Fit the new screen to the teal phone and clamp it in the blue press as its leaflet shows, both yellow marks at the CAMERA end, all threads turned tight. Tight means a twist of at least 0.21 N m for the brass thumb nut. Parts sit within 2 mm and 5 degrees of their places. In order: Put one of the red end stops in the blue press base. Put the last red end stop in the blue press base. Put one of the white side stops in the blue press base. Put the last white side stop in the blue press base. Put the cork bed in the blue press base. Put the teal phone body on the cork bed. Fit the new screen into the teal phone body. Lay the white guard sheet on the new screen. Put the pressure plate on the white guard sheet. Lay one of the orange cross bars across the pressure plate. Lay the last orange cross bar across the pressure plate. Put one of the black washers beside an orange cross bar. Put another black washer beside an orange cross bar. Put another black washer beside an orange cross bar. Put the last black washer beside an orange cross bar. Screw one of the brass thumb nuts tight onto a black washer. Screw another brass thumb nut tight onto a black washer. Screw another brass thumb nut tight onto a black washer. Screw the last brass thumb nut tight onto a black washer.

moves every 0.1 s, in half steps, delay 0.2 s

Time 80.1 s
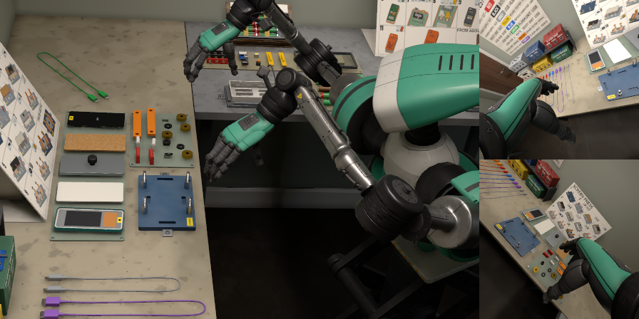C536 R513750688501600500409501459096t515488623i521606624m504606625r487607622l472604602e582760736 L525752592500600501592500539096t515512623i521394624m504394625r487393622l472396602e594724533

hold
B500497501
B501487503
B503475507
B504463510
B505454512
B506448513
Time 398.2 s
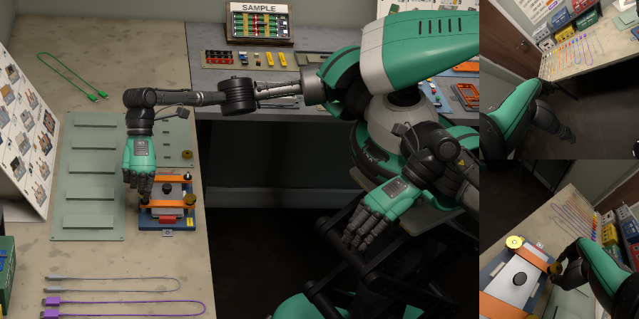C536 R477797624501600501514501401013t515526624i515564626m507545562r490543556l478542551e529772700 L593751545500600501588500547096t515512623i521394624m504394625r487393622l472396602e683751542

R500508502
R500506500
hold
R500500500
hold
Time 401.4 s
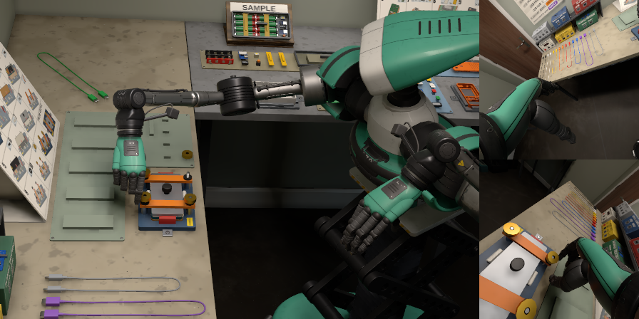C536 R471800629502600500515499401022t515522625i515574626m506543572r490540564l479539558e528771699 L593752545500600501588500547096t515512623i521394624m504394625r487393622l472396602e683751542

R557502492
R546502461
R511500445
R474502446i500505501m500500501
R446498469i499506501
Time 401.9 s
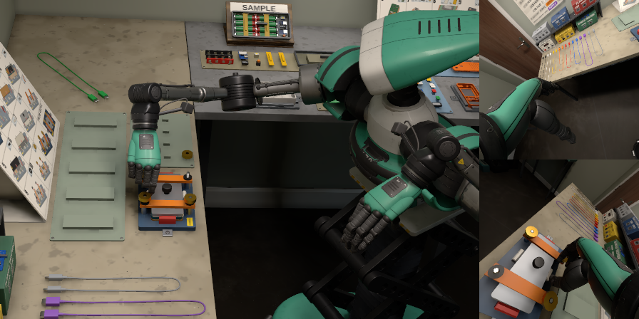C536 R480799633501600500514500401018t515522625i516567624m506543573r490540565l478539559e530777711 L593751546500600500588500547096t515512623i521394624m504394625r487393622l472396602e683751542

R438500503i498503501
R460500536i498499500
R491500554
R527500548i500498500r500500501
R552500527i501498500
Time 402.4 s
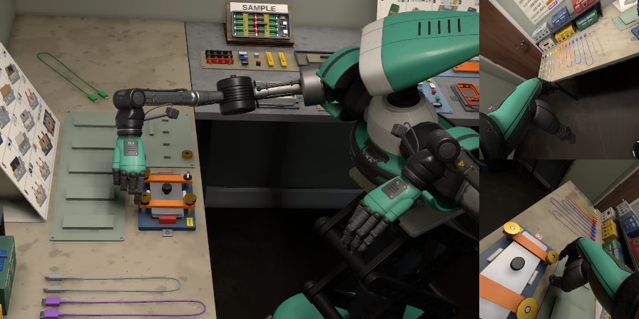C536 R471800629502600500515500401021t515522625i515574626m506543574r490540565l478539559e528771700 L593752545500600501588500547096t515512623i521394624m504394625r487393622l472396602e683751542

R559500492i501498500
R546502461i501501500
R509500446i500502500
R473500448i500504500
R448498473i499503500
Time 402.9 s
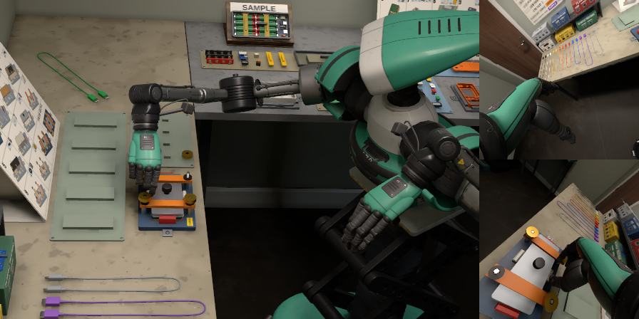C536 R481800633501600500514500401018t515522625i516568625m506543574r490540566l478539559e530778710 L593751546500600500588500547096t515512623i521394624m504394625r487393622l472396602e683751542

R438500503i498502500
R460500536
R491500554i499498500
R527500550i500498500e506522570
R552500529
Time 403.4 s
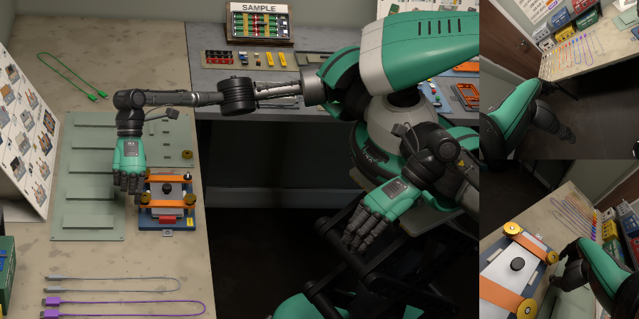C536 R471800629502600500515500401021t515522625i515573625m506543574r490540566l478539559e528771699 L593752545500600501588500547096t515512623i521394624m504394625r487393622l472396602e683751542

R559500492
R546502461
R509500446
R473502448i500504501
R448498471
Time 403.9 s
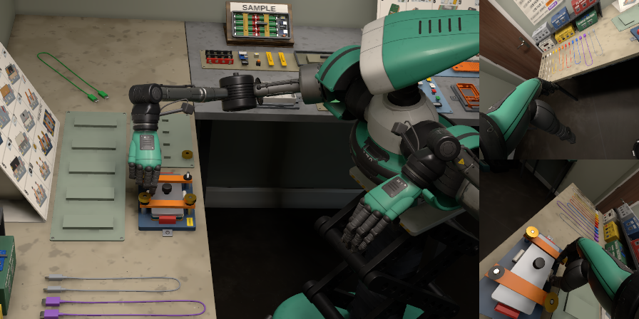C536 R481800633501600500514500401018t515522625i516568625m506543573r490540566l478539559e530777711 L593751546500600500588500547096t515512623i521394624m504394625r487393622l472396602e683751542

R438500503i498502500
R460500538
R492500556i499499499
R527500550i500499500l501500501
R552500527i501498500
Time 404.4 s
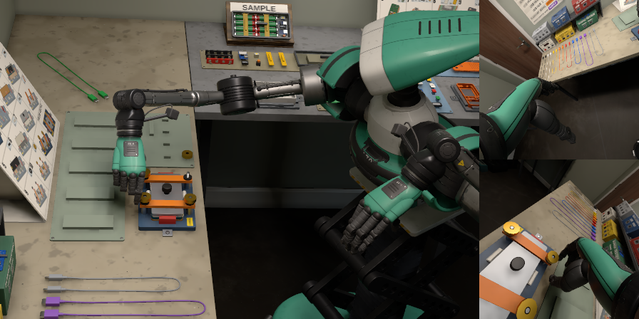C536 R471800629502600500515500401021t515522625i515573626m506543574r490540566l478539559e528771700 L593752545500600501588500547096t515512623i521394624m504394625r487393622l472396602e683751542

R559500492
R546502459
R510500439
R477498439i499504500
R475498460
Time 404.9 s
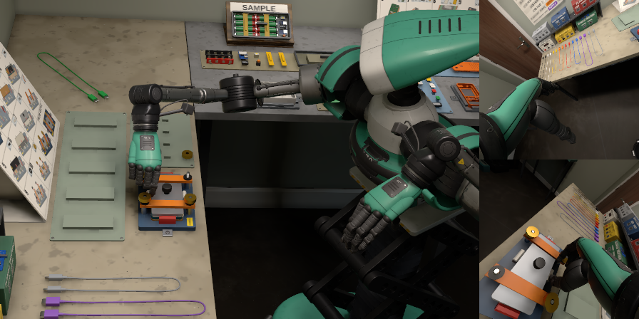C536 R481800633501600500514500401019t515522625i516568625m506543574r490540566l479539560e530778710 L593751546500600500588500547096t515512623i521394624m504394625r487393622l472396602e683751542

hold
Rm500500501
hold
R500498502i500499500
R500498510
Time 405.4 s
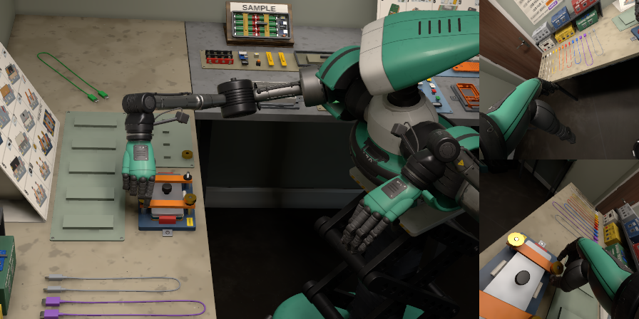C536 R478800625502600500514500401020t515522625i515572625m506543574r490540566l479539560e529774701 L593751545500600500588500547096t515512623i521394624m504394625r487393622l472396602e683751542

R498498521
R486498527
R474500523
R465500520
R465500510i501489499
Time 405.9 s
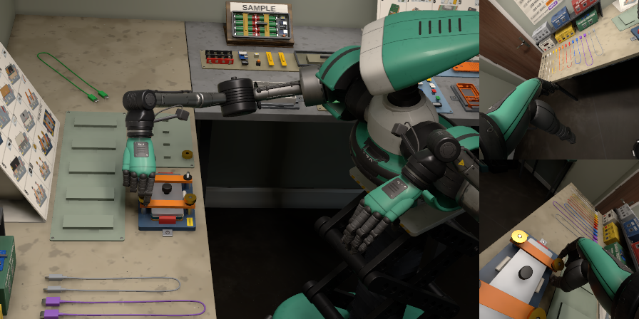C536 R477800627501600500515499401023t515522625i515577626m506543575r490540566l479539560e529775703 L593751545500600501588500547096t515512623i521394624m504394625r487393622l472396602e683751542

R482500467i501487499
R505498426500500502500i501490499
R530498438i500499500e502498477
R543498478i500503500
R545502504
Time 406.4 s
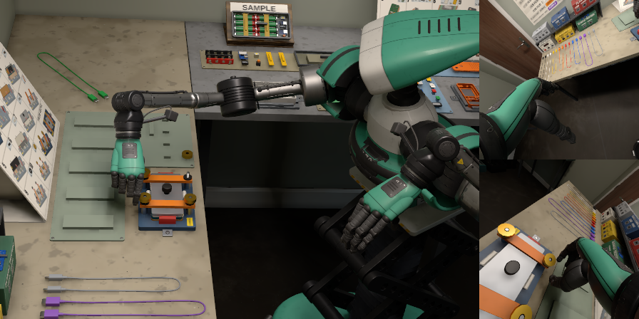C536 R472800623502600499514499401019t515522625i515568625m506543575r490540566l479539560e529770694 L593751546500600500588500547096t515512623i521394624m504394625r487393622l472396602e683751542

R545500500t506504500
R545500490t511508500
R541500491t511512499
R520500531t507514499
R493500576500500498500t501506499
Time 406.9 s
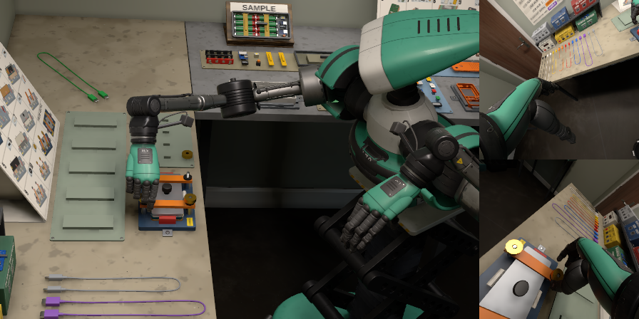C536 R481800621501600500514500401029t512513625i515571625m506543575r490540566l479539560e529775700 L593751546500600500588500547096t515512623i521394624m504394625r487393622l472396602e683751542

R471500564t498499500
R459500521t497497500
R459498495
R453498500i498498500
R453500510i497492500
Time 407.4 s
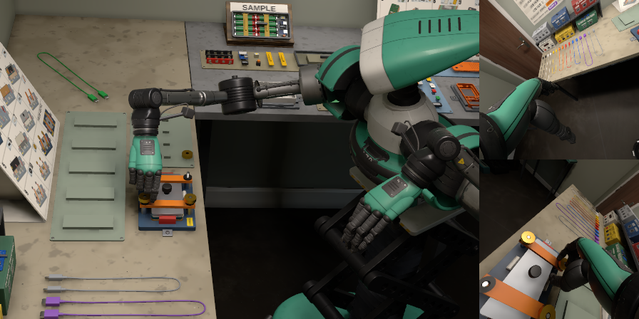C536 R480800629502600499515499401019t517524624i517573625m506543575r490540566l479539560e530776706 L593751546500600500588500547096t515512623i521394624m504394625r487393622l472396602e684751542

R459502509i498488499
R482500469i500487499
R507496426
R531498436i501500500
R543500478i500503500
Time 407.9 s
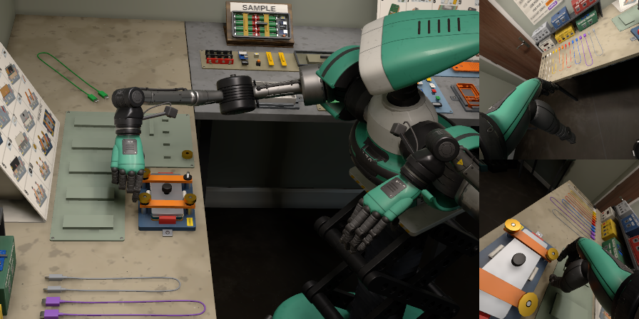C536 R471800628502600499514499401019t516523624i514570625m506543574r490540566l479539560e528770698 L592751546500600500588500547096t515512623i521394624m504394625r487393622l472396602e683751542

R543502504i500503500
R545502500t507504501
R545500490t511507501e503518526
R541498491t512512500
R520500533t508515499
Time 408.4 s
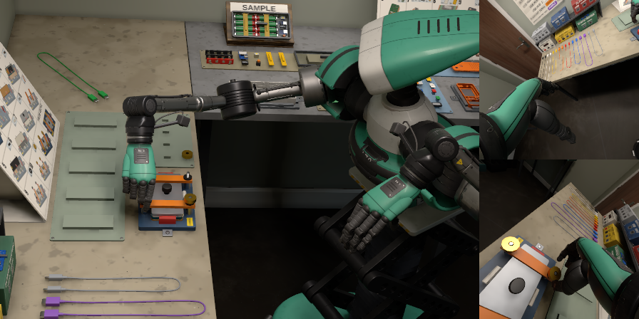C536 R479800621501600500514500401029t507514624i515571625m506543575r490540566l479539560e529774699 L592751546500600500588500547096t515512623i521394624m504394625r487393622l472396602e683751542

R493502576t501507499
R469500564t497499500
R457498520t496496500
R459498495
R455500500
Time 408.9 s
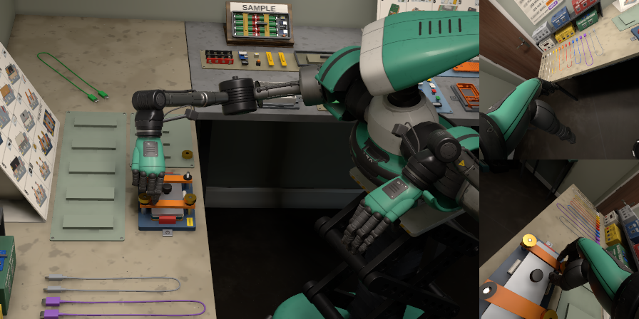C536 R481800630501600500514500401017t518526624i515571625m506543575r490540566l479539560e530777708 L593751545500600500588500547096t515512623i521394624m504394625r487393622l472396602e683751542

R453500512i498492499
R461500511i499489499
R482500469i501487499
R507498424
R531498436i501500500
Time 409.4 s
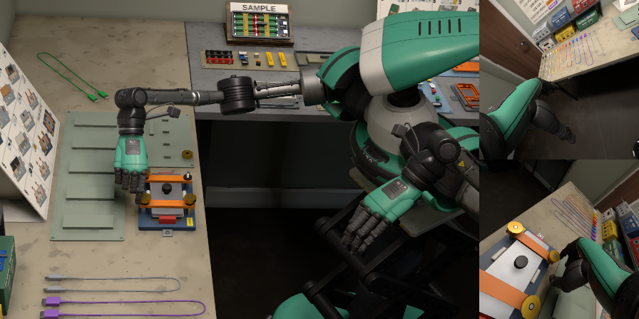C536 R472800629502600500515499401022t515522624i514575626m506543574r490540566l479539560e528772700 L593752545500600501588500547096t515512623i521394624m504394625r487393622l472396602e683751542

R543498478i500503500
R543500504
R545500500t507505500
R545500490t512508500e503516526
R541498491t512512500
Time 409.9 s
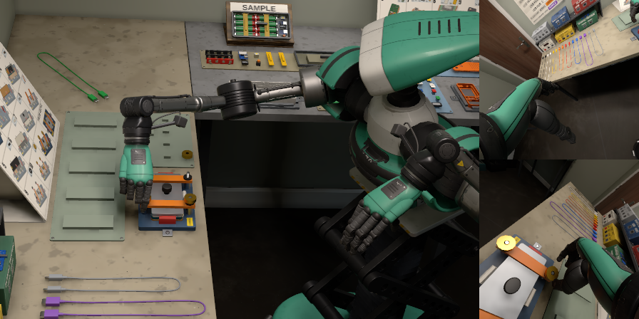C536 R477800620501600500514500401026t506516624i515570625m506543575r490540566l479539560e529773697 L592752545500600501588500547096t515512623i521394624m504394625r487393622l472396602e683751542

R520500533t508515499
R493502576t501506499
R471500564t497499500
R457498522
R457498495
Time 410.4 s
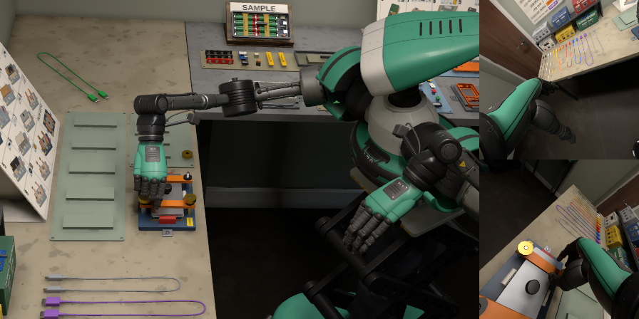C536 R483800626501600500514500401016t519526624i515571625m506543575r490540566l479539560e530777707 L593752545500600501588500547096t515512623i521394624m504394625r487393622l472396602e683751542

R453498500t498498500
R453502510t499499500
R459502511i498489499
R482500469i500487499
R507496426
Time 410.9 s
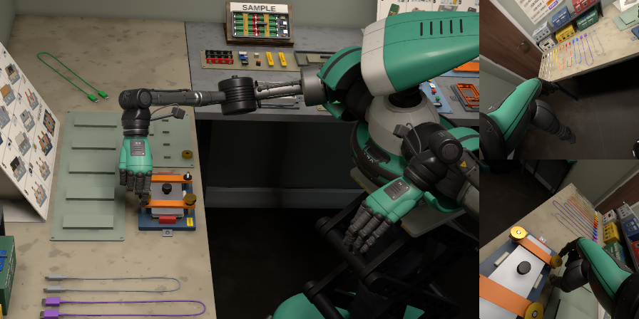C536 R474800628502600499515499401024t515523624i515580626m506543575r490540566l479539560e529773701 L593752544500600501588500547096t515512623i521394624m504394625r487393622l472396602e683751542

R531498436i501500500
R539500481i500503500
R530502523
R518500535t507503500
R510498525t510504501
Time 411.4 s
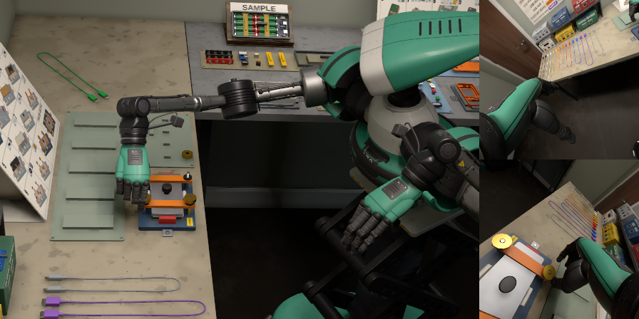C536 R475800620501600500514500401021t508520624i515570625m506543575r490540566l479539560e529772695 L593752545500600501588500547096t515512623i521394624m504394625r487393622l472396602e683751542

R504498509t504502500
Rt501500500
Rt499499500
hold
hold
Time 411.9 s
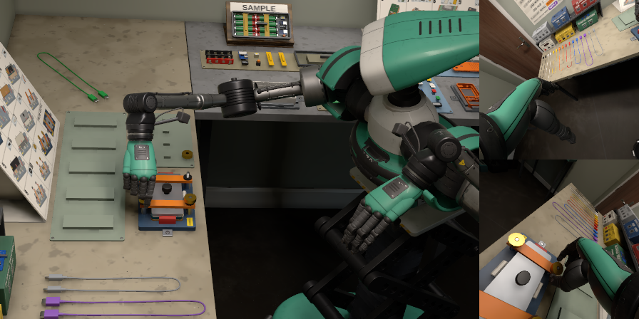C536 R478800624501600500515500401019t516523624i515571625m506543575r490540566l479539560e529775701 L593751545500600501588500547096t515512623i521394624m504394625r487393622l472396602e683751542

Rt499500500
hold
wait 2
R498498500t500505500i500496500
Rt500511500i500490500
Rt500504500i500497500m500500499
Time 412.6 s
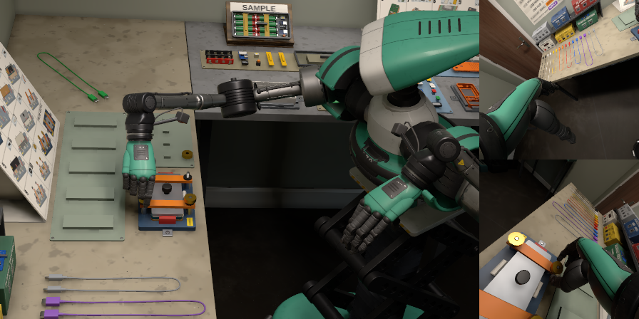C536 R477800625501600500514500401020t515522624i515571625m506543575r490540566l479539560e529775701 L593751545500600500588500547096t515512623i521394624m504394625r487393622l472396602e683751542

R500500500500502500500t501514496i502487496m500500497r500500498l500500498
Rt503526490i504476490r500500497
R500500500500502500500t504533486i505469486m500500497l500500497
R500498500500504500500i505470487m500500497r500500497
R500498500500506500500t504533486i505469486m500500497r500500497l501501497
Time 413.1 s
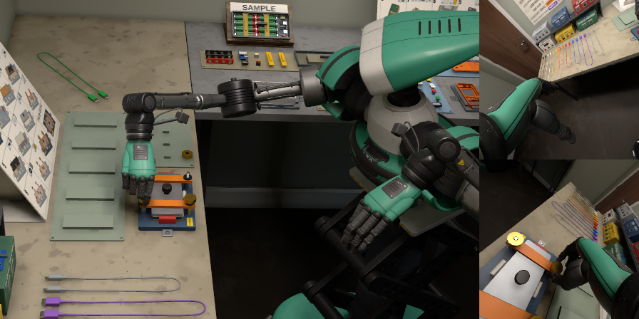C536 R477800625502600500514500401011t515528624i515565624m506543572r490540564l479539558e529774701 L593751545500600500588500547096t515512623i521394624m504394625r487393622l472396602e683751542

R500498498500514500500m500500497r500500497
R500498498500522500500m500500497r500500497l501501498
R502498500498528500500t505533486m500500497r500500497l500500498e501506528
R500498500498532500500
R500498498498534500500t508533486i504470487m500500497r500501498l500500498
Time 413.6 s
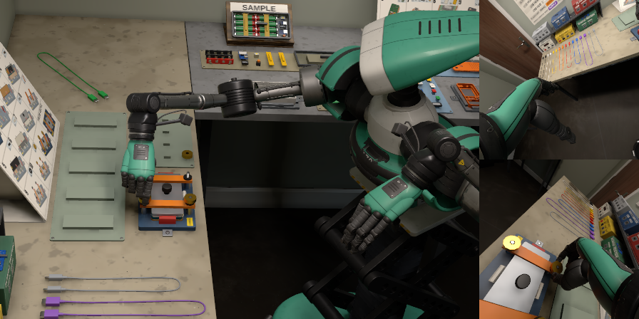C536 R477800625502600500504500400010t513529624i516565625m507543568r490540560l479540555e529776703 L593751545500600500588500547096t515512623i521394624m504394625r487393622l472396602e683751542

R500498498500534500500
R500498498500534500500
R500498498500534500500t510533486m500501499r499501499l500501499
R500498498500534502500
R500498498500534502500t512534486m500501499r499501499
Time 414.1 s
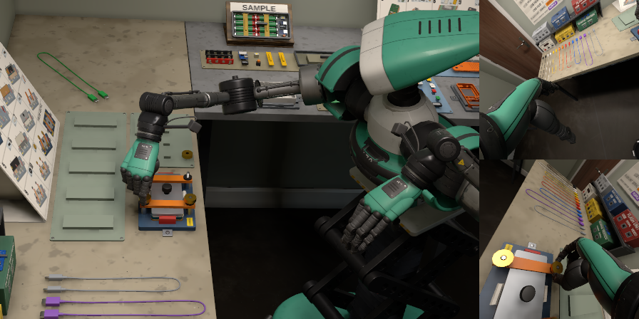C536 R477800625502600500475500403010t511529624i518565625m507543564r491541557l479540552e530778709 L593751545500600500588500547096t515512623i521394624m504394625r487393622l472396602e683751542

R500498500498526500500
R500498500498518500500
R500498500500514500500t514534485r500501499
R500498498500512500500
R500498498500512500500
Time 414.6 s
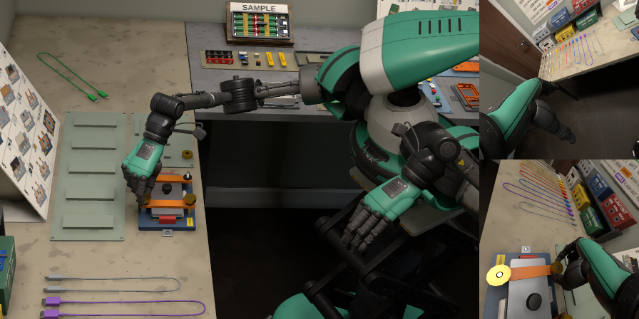C536 R477800625501600499452500412011t510529624i518564625m507545563r490542556l478541551e531779712 L593751545500600500588500547096t515512623i521394624m504394625r487393622l472396602e683751542

R500498498500512500500
R500498500500512500500t515534485
R500498500500512500500
R500498500500514500500t516535485
R502498498500514500500
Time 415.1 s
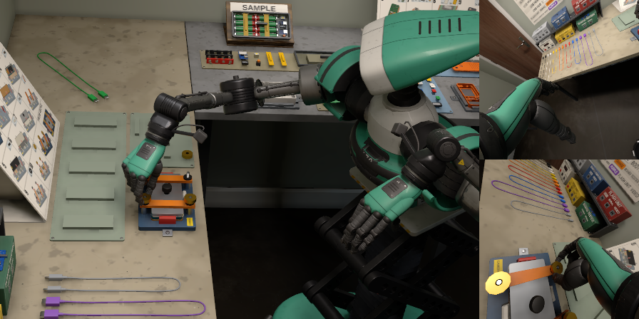C536 R477800625501600499444500417011t511529624i518564625m507545563r490543556l478541551e531779712 L593751545500600500588500547096t515512623i521394624m504394625r487393622l472396602e683751542

R502498498500512500500
R502498498500512500500t517535484
R502498498500514500500
R502498498500514500500
R502498500500496500500
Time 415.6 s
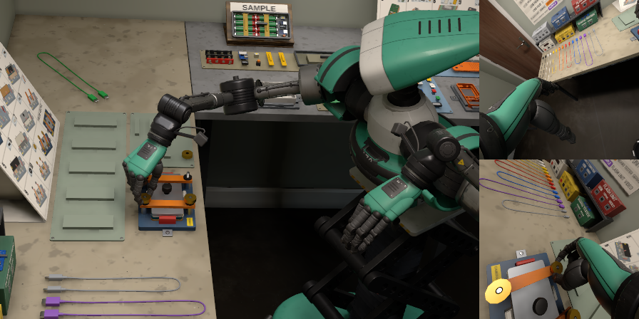C536 R477800625502600499435501424011t512528624i518565625m507545563r490543556l478541551e531779712 L593751545500600500588500547096t515512623i521394624m504394625r487393622l472396602e683751542

R502498500500490500500
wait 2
Rt517535484
Rt509519494i500483494
Rt499500500i500499500
Rt500499500i500501500
Rt501499500i501502500
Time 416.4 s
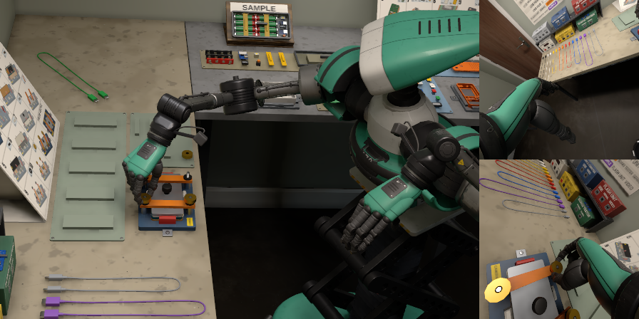C536 R477800625502600499437501423011t514528624i518565625m507545563r490543556l478541551e531779712 L593751545500600500588500547096t515512623i521394624m504394625r487393622l472396602e683751542

R500500500t502499500i500502500
Rt502498500i501502500
Rt502494500i499505500m500499504r500499504l500500502
Rt503494500i498504500m500498507l500499503
Rt502497500i497502500m500498507r500497504l501498506
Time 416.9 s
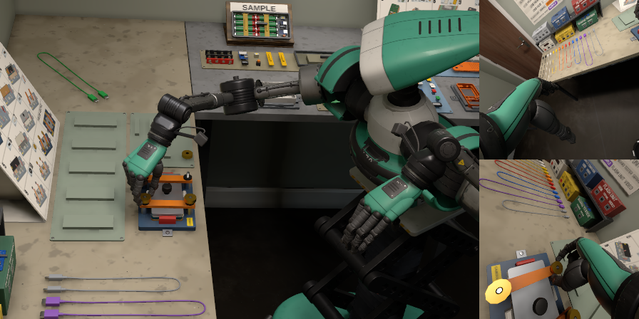C536 R477800625502600499436501423016t512525624i518568625m507545563r490543556l478541551e531779712 L593751545500600500588500547096t515512623i521394624m504394625r487393622l472396602e683751542

Rt501501500m500500506r500499505l501498505
Rm500501505r500499505l500500503
Rr500500504l500500502
Rl500500502
hold
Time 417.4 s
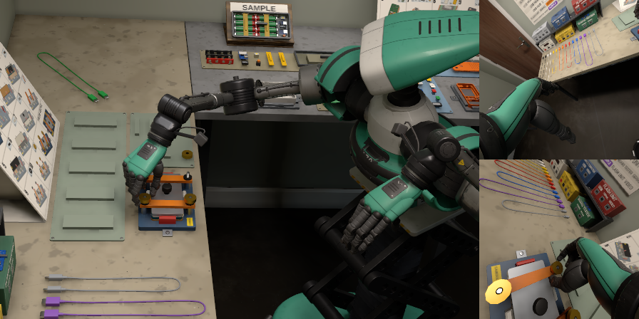C536 R477800625502600499436501423021t515521624i515572625m507543573r490540564l478540558e531779712 L593751545500600500588500547096t515512623i521394624m504394625r487393622l472396602e683751542

Rr500500501
R501486504t500499500i500502500
R503466508500498500500
R511454528500492500500
R523464561500482500500t500499500
R534478587500474500500
